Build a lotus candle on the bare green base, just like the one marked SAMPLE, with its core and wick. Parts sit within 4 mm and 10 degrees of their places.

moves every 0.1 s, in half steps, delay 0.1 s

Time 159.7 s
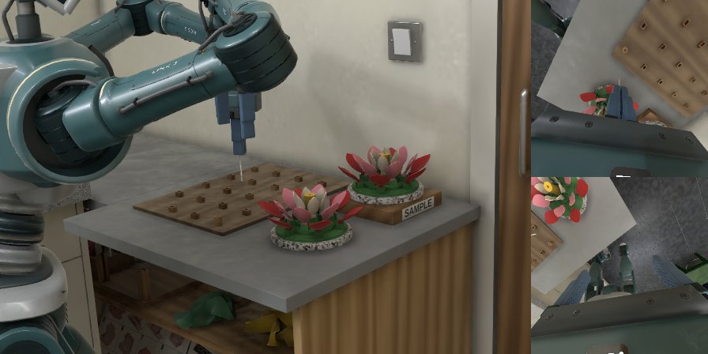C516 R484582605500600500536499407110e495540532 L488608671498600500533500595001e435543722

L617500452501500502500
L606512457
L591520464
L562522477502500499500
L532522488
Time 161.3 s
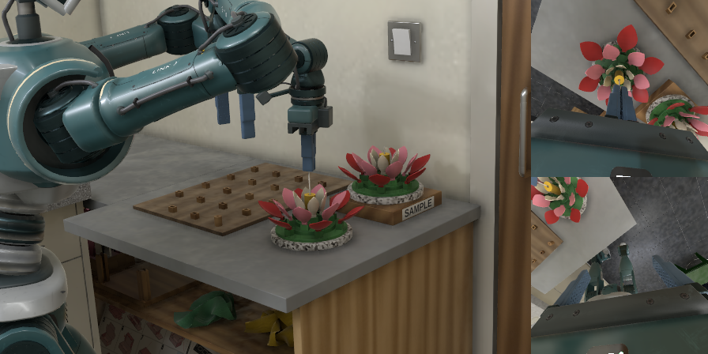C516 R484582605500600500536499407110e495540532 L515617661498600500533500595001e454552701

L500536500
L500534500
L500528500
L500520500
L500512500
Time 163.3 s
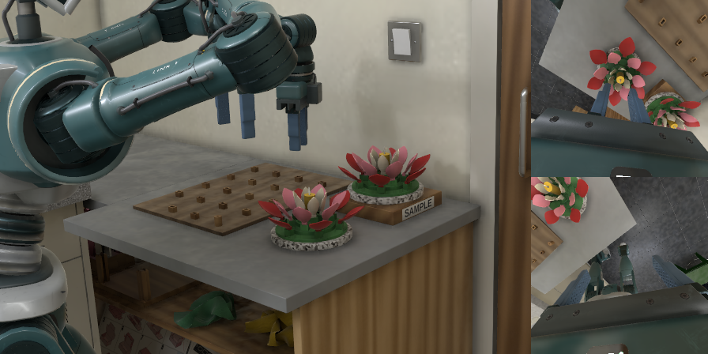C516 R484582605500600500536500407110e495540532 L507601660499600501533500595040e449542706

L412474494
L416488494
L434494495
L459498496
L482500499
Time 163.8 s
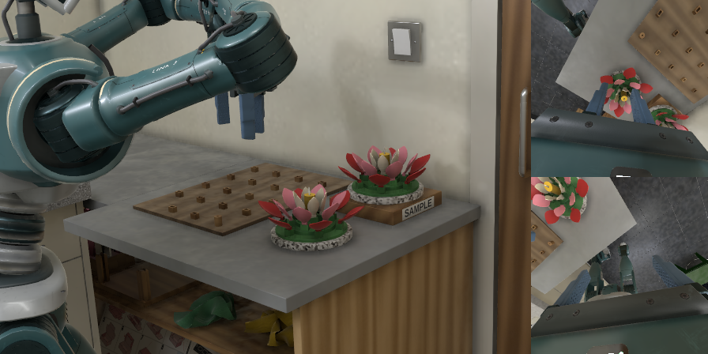C516 R484582605500600500536500407110e495540532 L488597658499600501533500595040e440537715

hold
hold
hold
hold
hold
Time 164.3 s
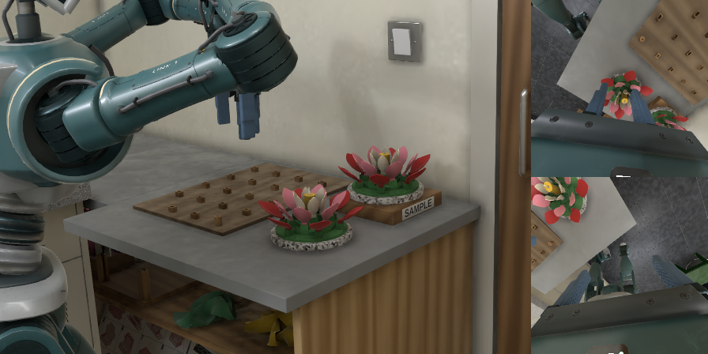C516 R484582605500600500536499407110e495539532 L487597658498600500533500595040e440537715

hold
hold
hold
hold
hold
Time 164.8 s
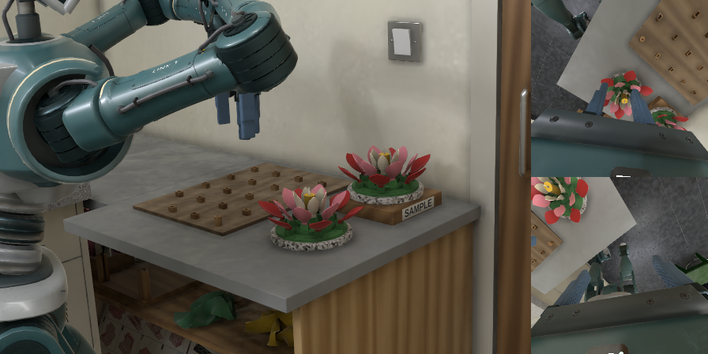C516 R484582605500600500536499407110e495539532 L487597658498600500533500595040e440537715

done
